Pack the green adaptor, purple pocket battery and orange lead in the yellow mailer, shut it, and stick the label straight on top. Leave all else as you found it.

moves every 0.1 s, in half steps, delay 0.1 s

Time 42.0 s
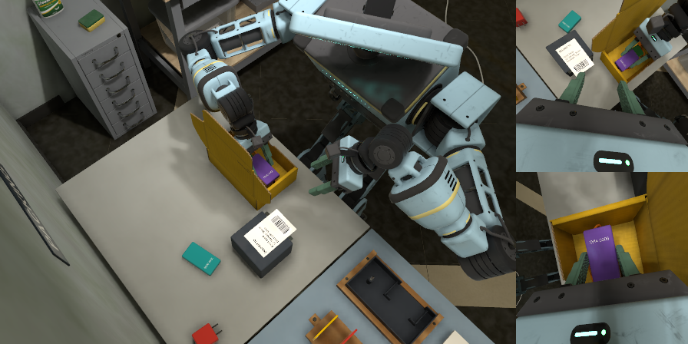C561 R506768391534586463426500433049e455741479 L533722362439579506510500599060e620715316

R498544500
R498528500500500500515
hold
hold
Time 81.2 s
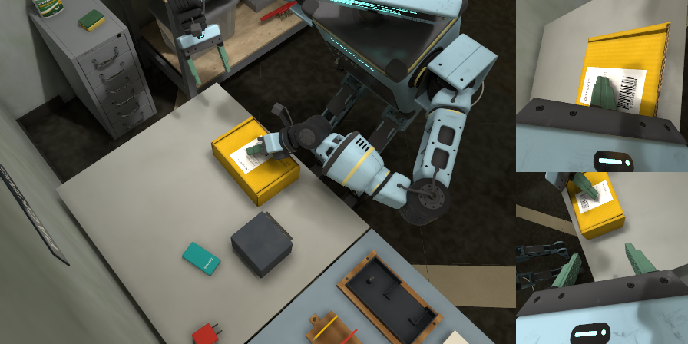C561 R470734446532579447414500449080e461716548 L494756401424564512560562550000e598731352

L502494500
L498482496
L473482478
L452494461
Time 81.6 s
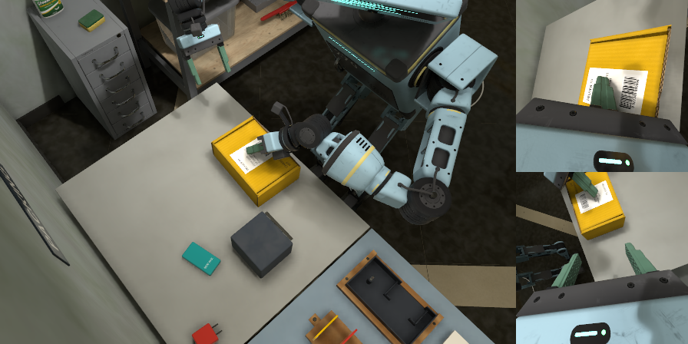C561 R470734446532579447414500449080e461716548 L493754400424564512561562550000e598730352

L464512470
L487526491
L500522500
hold
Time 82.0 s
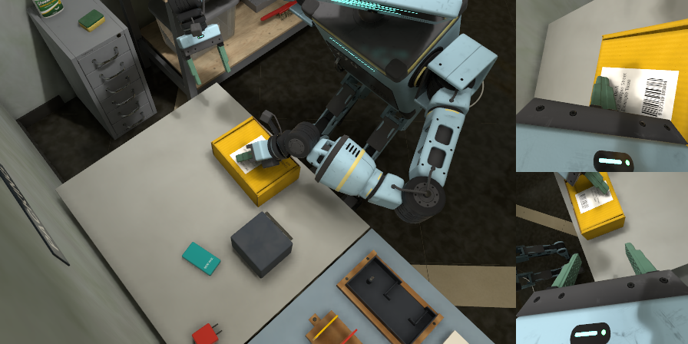C561 R471734446532579447414500449080e461716548 L486756395424564512560562550000e595731353

hold
hold
L502488500
L506462500500500498540
L525440490500500500540e519458489
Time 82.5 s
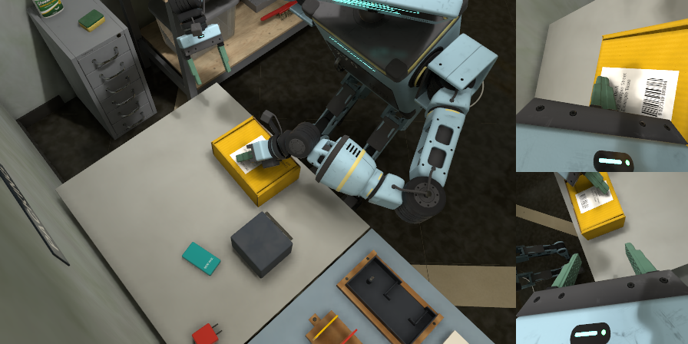C561 R470734446532579447414500449080e461716548 L487755395424564512561562550000e596731353

L551436479500500500540e545458481
L568442470500500500540
L576452467502500500540
L578458467502500500536
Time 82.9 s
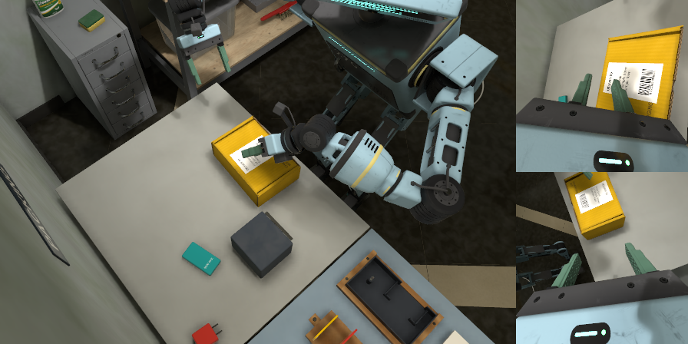C561 R470734446532579447414500449080e461716548 L496742391424564512560562550043e604723349

L576460467
L564466472
L547476481
L523488491
